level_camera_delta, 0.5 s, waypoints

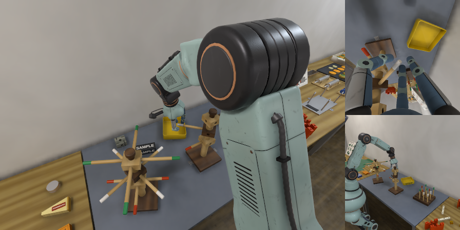R 26 519 523, 21 95 22, 15 -25 96, 28, tips 0 -31 146, 13 12 156, -16 8 155. Base. Head -29 42. Camera 730, 0 67 74, 100 0 0

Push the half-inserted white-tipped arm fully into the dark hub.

R483500506500500500501t500499500i500500500m500500500 B500500500 E501500
